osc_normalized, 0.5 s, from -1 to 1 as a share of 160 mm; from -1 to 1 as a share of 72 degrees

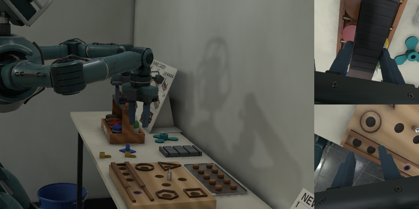R 430 -335 187, 1 0 -100, 66 -75 0, 39. L 498 148 150, 0 0 -100, 100 -6 0, 44. Base. Camera 16 -1821 574, 30 93 -21, 95 -29 5

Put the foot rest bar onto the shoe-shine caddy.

[0.000, 0.000, 0.000, 0.000, 0.000, 0.000, 0.29, -0.004, -0.001, 0.007, 0.001, 0.001, 0.000, -0.03, 0.000, 0.000, 0.000]
